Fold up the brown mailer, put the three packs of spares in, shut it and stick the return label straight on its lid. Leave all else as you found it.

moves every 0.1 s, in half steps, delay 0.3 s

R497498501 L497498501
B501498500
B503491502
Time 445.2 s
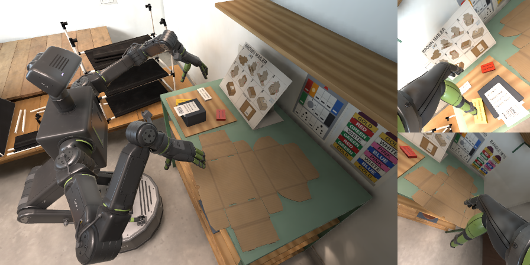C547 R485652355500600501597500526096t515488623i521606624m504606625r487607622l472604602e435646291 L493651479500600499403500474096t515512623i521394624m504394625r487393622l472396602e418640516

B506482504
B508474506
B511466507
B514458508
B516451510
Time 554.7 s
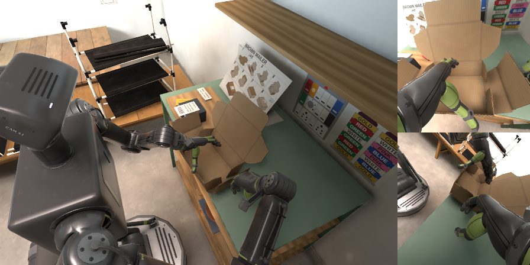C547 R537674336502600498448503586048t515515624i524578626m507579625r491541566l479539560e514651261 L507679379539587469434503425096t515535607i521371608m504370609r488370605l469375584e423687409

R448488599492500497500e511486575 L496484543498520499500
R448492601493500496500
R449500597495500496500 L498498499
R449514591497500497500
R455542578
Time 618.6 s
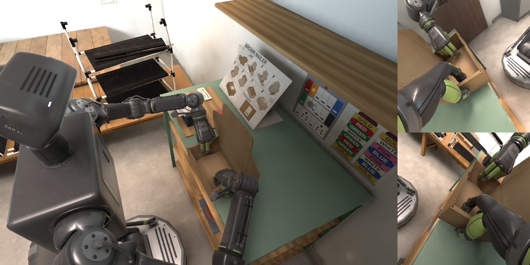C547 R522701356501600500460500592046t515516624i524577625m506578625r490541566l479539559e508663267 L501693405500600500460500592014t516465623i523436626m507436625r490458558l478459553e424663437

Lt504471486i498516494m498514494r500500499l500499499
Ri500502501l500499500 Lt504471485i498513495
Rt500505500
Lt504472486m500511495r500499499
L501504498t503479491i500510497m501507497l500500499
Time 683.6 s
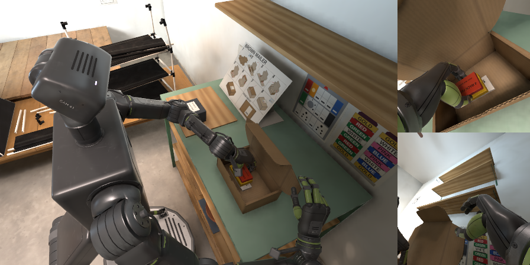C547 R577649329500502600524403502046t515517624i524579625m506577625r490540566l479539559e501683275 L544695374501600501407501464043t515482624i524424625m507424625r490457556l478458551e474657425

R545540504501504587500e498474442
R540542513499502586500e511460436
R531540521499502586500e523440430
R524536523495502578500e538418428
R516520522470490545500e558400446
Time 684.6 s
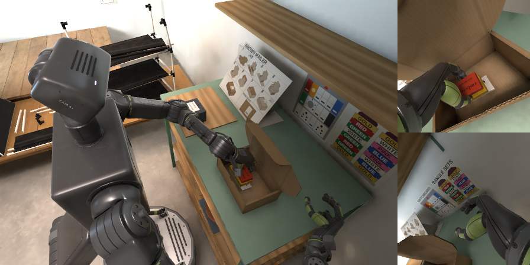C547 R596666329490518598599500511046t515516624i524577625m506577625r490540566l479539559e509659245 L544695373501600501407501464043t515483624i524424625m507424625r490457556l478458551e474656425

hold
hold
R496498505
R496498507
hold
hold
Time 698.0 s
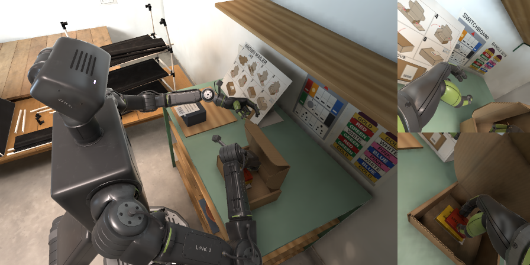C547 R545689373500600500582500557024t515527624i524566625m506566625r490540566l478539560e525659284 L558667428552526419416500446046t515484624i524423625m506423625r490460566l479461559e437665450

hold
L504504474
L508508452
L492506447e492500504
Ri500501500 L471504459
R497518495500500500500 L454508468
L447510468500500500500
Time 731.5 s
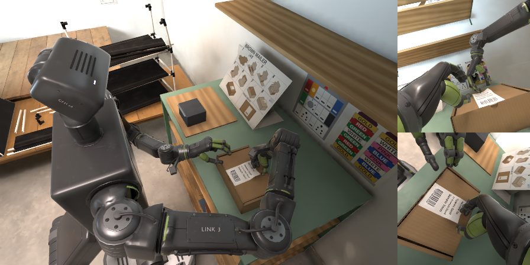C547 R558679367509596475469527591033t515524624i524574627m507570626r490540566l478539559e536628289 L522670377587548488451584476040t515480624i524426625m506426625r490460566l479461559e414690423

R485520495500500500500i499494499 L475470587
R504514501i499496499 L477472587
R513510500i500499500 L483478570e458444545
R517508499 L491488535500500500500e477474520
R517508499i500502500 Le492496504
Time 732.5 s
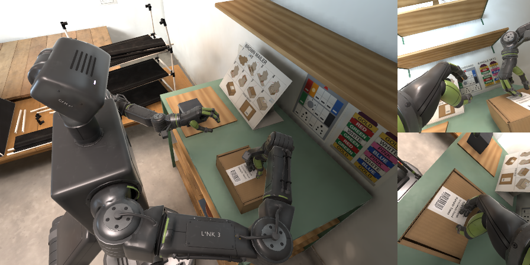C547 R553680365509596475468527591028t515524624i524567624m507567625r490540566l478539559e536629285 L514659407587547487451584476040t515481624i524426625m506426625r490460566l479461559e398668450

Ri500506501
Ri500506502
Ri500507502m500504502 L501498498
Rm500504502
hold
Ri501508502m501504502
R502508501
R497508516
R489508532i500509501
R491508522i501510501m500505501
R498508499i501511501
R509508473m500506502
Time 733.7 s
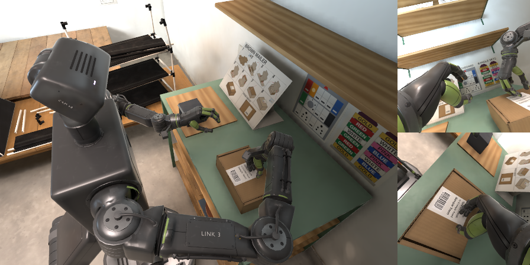C547 R553680365509596475469527591028t515524624i523566625m506568625r490540566l478539559e536629287 L514659406587547488451584476040t515481624i524426625m506426625r490460566l479461559e398668450

R514508458i501510502 L499498497
R506512449i501506501e497498459
R494516448i501500500m500498499
R477518454i501497500m500496498
R462516468i501495500
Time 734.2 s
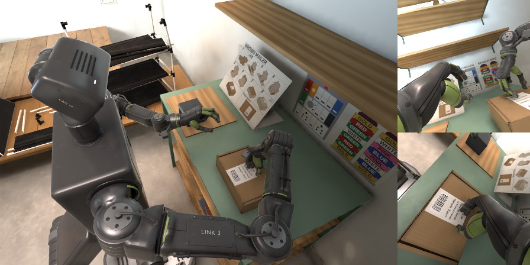C547 R553679366509597476469526591036t515524624i524577626m506573627r490540566l478539559e536629286 L513659407587547488451584476040t515481624i524426625m506426625r490460566l479461559e398668450

R460514495i501496501
R466512520i501499501m500499500
R473508537i502503501
R477506545
R472504535i502509502m500503502
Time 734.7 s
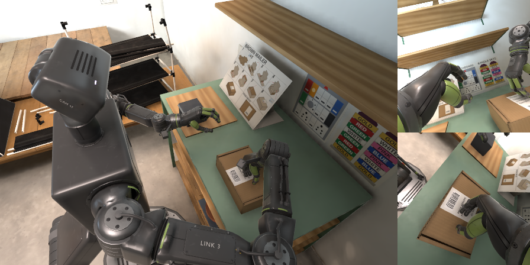C547 R547680358509596475469526591030t515524624i523568625m506570625r490540566l478539559e535629277 L514659406587547488451584476040t515481624i524426625m506426625r490460566l479461559e398668450

R464504520i501510502m500504502
R458506501i501511502
R454506485i501511502m500505502e498500480
R471506465i502511501e497494465
R495508452i502511501
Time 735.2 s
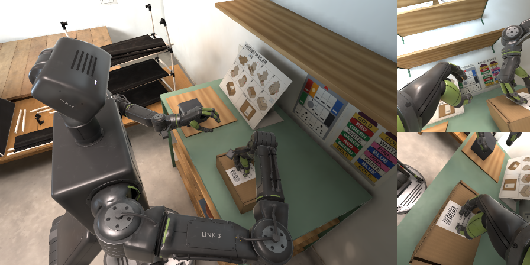C547 R540681367509596474469528591026t515524624i524565625m506567625r490540566l478539559e536629284 L514659407587547488451584476040t515481624i524426625m506426625r490460566l479461559e398668450

R511510447
R516510444i501503501m501501500
R516498451i500499501m500498499
R514486463i500496501
R508484482i500495500
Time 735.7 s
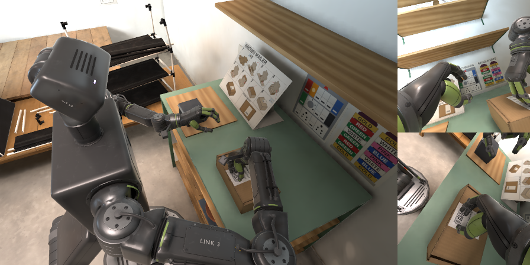C547 R535680360509597476469526591035t515524624i525577626m506572627r490540566l478539559e535628276 L513659407587547488451584476040t515481624i524426625m506426625r490460566l479461559e398668450

R502488494i499494499
Ri499495499
hold
R499496497
R502478488
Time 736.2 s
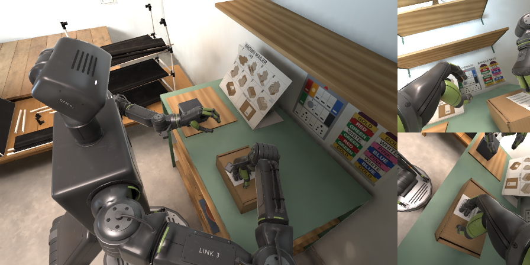C547 R538678352509596474469527591032t515524624i525573626m506570626r490540566l478539559e534627270 L514659407587547488451584476040t515481624i524426625m506426625r490460566l479461559e398668450

R504458474
R511448449
R514448425
R516450415
R516452413
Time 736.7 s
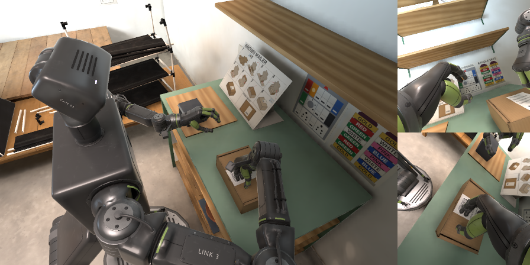C547 R539674350509596474469528591031t515524624i524569626m506570626r490540566l478539559e534625268 L514659407587547488451584476040t515481624i524426625m506426625r490460566l479461559e398668450

R516452413
R517454417e468478443
R509470446
R503488480
hold
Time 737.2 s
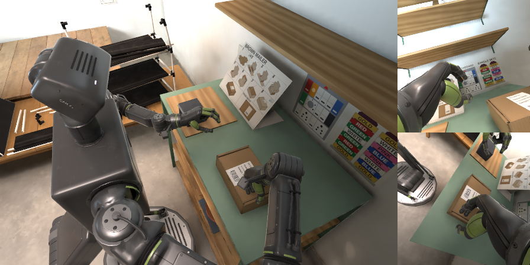C547 R543661328509596474469527591031t515524624i524569626m506570626r490540566l478539559e527620251 L514659406587547488451584476040t515481624i524426625m506426625r490460566l479461559e398668450

hold
hold
hold
R499500497
hold
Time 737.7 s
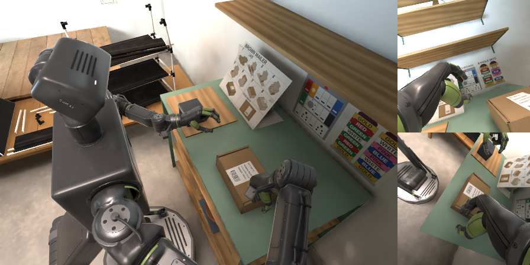C547 R545657322509596474468528591031t515524624i524569626m506570626r490540566l478539559e524618246 L514659407587547488451584476040t515481624i524426625m506426625r490460566l479461559e398668450

hold
hold
R505510542
R511522582
R513526599
R513526599
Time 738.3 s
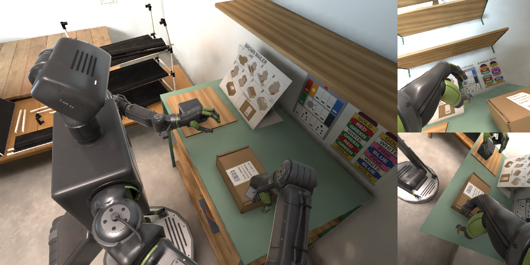C547 R545657321509596474469528591031t515524624i524569626m506570626r490540566l478539559e524618246 L514659406587547488451584476040t515481624i524426625m506426625r490460566l479461559e398668450

R512526599e532506587
R511526594e526504587
R512526592
R510532590
R507538580
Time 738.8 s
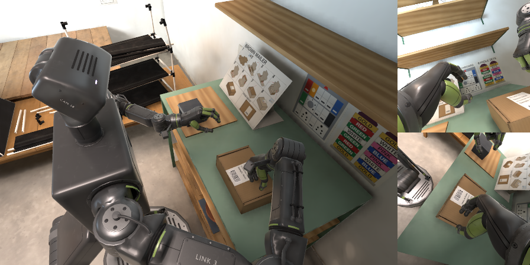C547 R549665348509596473468528591031t515524624i524569626m506570626r490540566l478539559e535621272 L514659407587547488451584476040t515481624i524426625m506426625r490460566l479461559e398668450

R501542568
R498542550
R499536534
R499532515
R499526504
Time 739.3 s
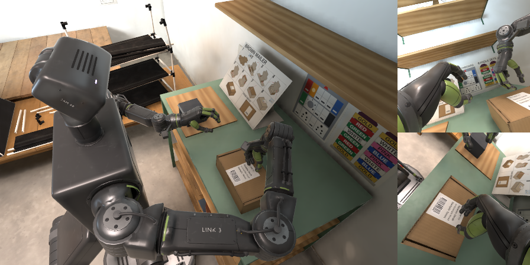C547 R551674369508596473469528591031t515524624i524569626m506570626r490540566l478539559e537625289 L514659407587547488451584476040t515481624i524426625m506426625r490460566l479461559e398668449

R499516497
R498514493
R491512489i500504501
R480512485i500505501m501503501e501496484
R471512480i501506501
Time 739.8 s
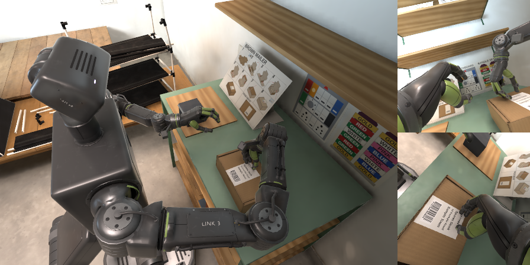C547 R551680374509596475469527591028t515524624i524566625m506567625r490540566l478539559e536629294 L513659407587547488451584476040t515481624i524426625m506426625r490460566l479461559e397668449

R467508479i502507501m501504501
R478492482i502508502m501505502
R491478489i502508502
R497478495i501506501m500502501
R499488497i500499500m499499500
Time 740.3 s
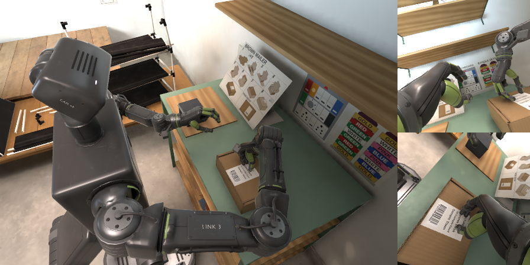C547 R546680371509596475469527591028t515524624i523567624m507568624r490540566l478539559e536628290 L514659407587547488451584476040t515481624i524426625m506426625r490460566l479461559e398668450

Ri499496499m499498499
hold
hold
hold
R500474475
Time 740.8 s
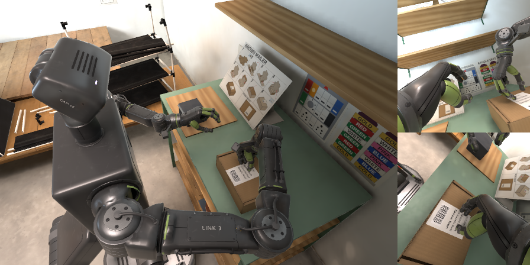C547 R545678371509596474469528591032t515524624i524572626m506570626r490540566l478539559e537626289 L514659407587547488451584476040t515481624i524426625m506426625r490460566l479461559e398668450

R500450449
R501442429
R499450420
R500458411
R502464406e480484420
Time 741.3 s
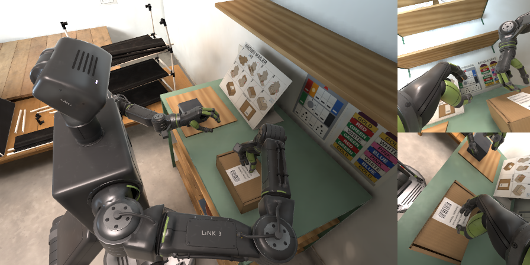C547 R545671364509596474469528591031t515524624i524570625m506570625r490540566l478539559e537624284 L514659407587547487451584476040t515481624i524426625m506426625r490460566l479461559e398668450

R501466403e476482420
R501466403e471484423
R499466403e466488424
R501466410
R500480443
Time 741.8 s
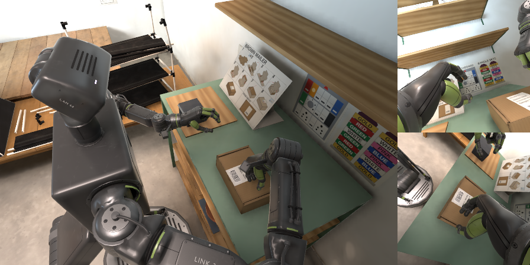C547 R546661340510596474469528591031t515524624i524570625m506570625r490540566l478539559e532620263 L514659407587547487451584476040t515481624i524426625m506426625r490460566l479461559e397668450

R498492480
hold
hold
hold
hold
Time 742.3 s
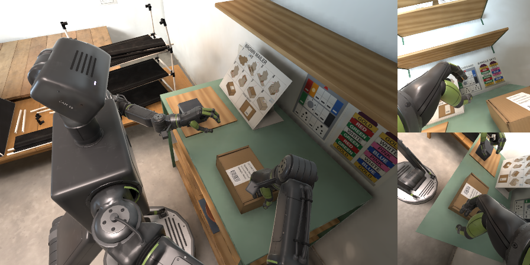C547 R546656324509596474468527591031t515524624i524570625m506570625r490540566l478539559e526618249 L514659406587547488451584476040t515481624i524426625m506426625r490460566l479461559e398668450

hold
hold
hold
hold
hold
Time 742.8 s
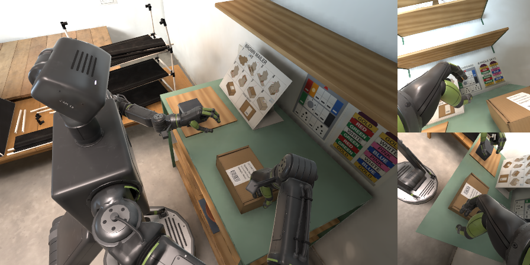C547 R546656325509596474469528591031t515524624i524570625m506570625r490540566l478539559e526618249 L514659406587547488451584476040t515481624i524426625m506426625r490460566l479461559e398668450

hold
hold
hold
hold
hold
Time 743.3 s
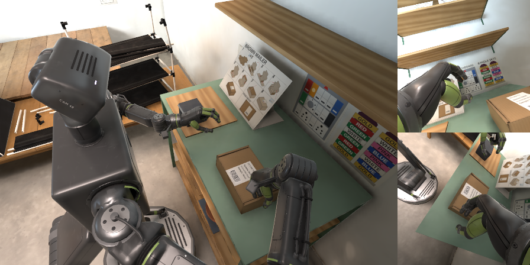C547 R546656325509596474469528591031t515524624i524570625m506570625r490540566l478539559e526618249 L514659407587547488451584476040t515481624i524426625m506426625r490460566l479461559e398668450

done
